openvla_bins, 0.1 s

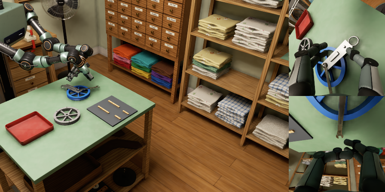R -359 -113 1922, 41 61 68, -58 -39 71, 0, tips 0 22 109, 12 25 142, -12 26 142. L -525 -122 1929, -50 86 -10, -25 -3 97, 47, tips 0 33 146, 12 -32 146, -12 -31 147. Base. Camera 1087, 4 -83 -56

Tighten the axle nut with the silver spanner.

128 128 128 128 128 128 0 128 129 129 128 129 129 128 129 129 128 128 128 128 128 128 96 128 128 128 128 128 128 128 128 128 128 128 128
